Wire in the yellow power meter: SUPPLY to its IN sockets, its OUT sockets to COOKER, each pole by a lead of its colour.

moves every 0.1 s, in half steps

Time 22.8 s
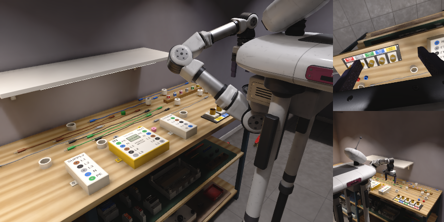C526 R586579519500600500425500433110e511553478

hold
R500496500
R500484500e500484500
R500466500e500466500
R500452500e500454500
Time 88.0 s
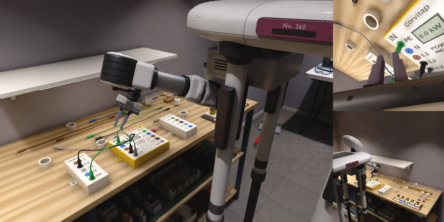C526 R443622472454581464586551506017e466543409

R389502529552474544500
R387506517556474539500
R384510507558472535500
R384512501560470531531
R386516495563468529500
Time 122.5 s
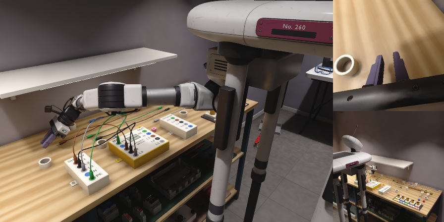C526 R364640464434566462444492583020e456568424

R575490571484496507500
R564494549488498505500
R546498534492498502500
R527498525494498500500
R513500511
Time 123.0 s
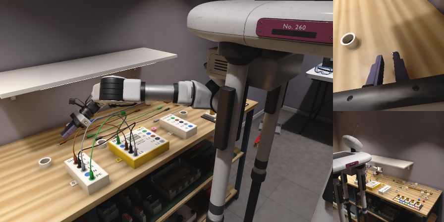C526 R381638480433557453442499581020e455567433

R504500504
hold
hold
B500499500
B500494500
B499486500
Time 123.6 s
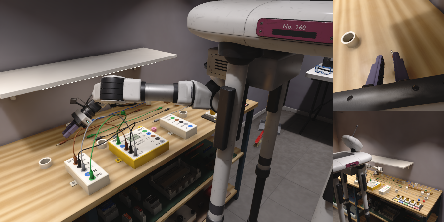C526 R382639481433557452442500581020e455567435

B499478500
B499471499
B499466499
B498462499
B498461500
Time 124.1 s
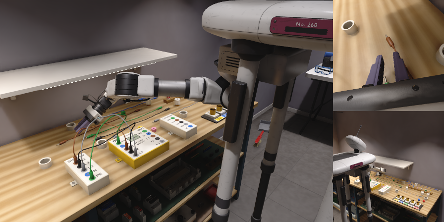C526 R393639492433557453442500582020e467567445

B498461500
B499464500
B499468499
B499474499
B499481500
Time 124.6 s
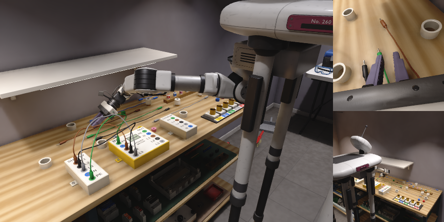C526 R406638504433557453442500582020e481567458

B500489500
hold
hold
hold
R500500500
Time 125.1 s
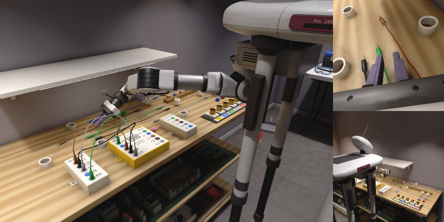C526 R409639506433557453442500582020e483567459

hold
hold
hold
R510492496506506500500
R522486493512516501500
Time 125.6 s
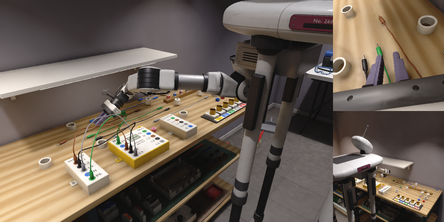C526 R410638506432558455444499583020e483566458

R536482488520528503500
R548484490530536505500
R554482494536544504500
R556480501540550504500
R554474509542554504500
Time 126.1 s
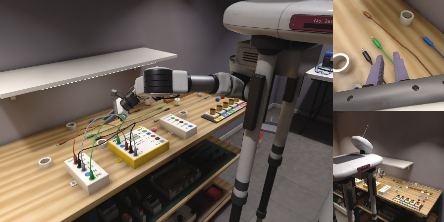C526 R423632505421561503480469593020e491559428

R553474518542554504500
R551478526540554506500
R552484534538552506500e569578399
R548498540534544504500
R540512544528534505500e544624456
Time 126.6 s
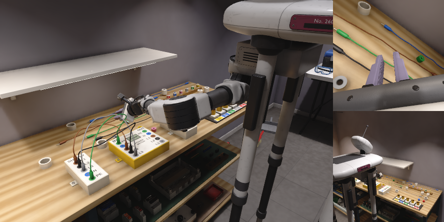C526 R436629512431548554520440578020e508572401

R520528543512516503500e514606493
R498536538496494500500
R474538535480476497500
R455534530470462495500
R443524527464452496500e412484624
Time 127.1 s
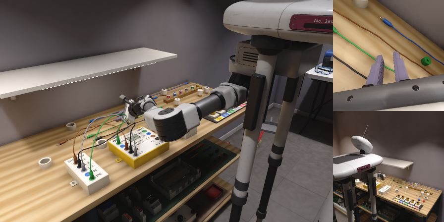C526 R432637521426553542510448585020e501587411

R439516527460448494528e414474642
R435506531460448494500e425474660
R434498535460448496500
R430488539462450496500
R428482545464454496500
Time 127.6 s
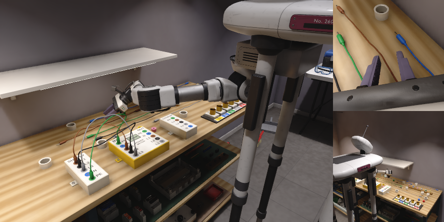C526 R416639530423562486467480592032e483583453

R432482547468460497500
R440488545474466499500
R454500534482476499500
R469512523488486499500
R482510511494494500500
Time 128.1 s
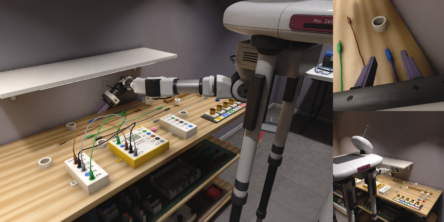C526 R403638540433558454443500582048e487585491

R492504502
hold
hold
R496504496500500500476
R490508490
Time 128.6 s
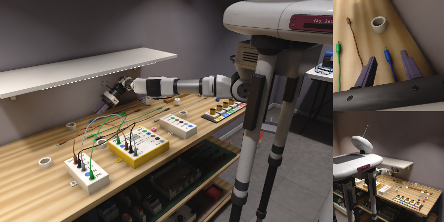C526 R401639540433557453442500582048e488586493

R483516485502502500500
R481522481
R483524481500502500500
R487522487
R494522492
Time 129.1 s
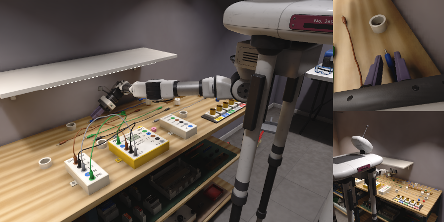C526 R397645535433558454443500582024e487588491

R496520496
R498516498
R500510500
hold
R500502500
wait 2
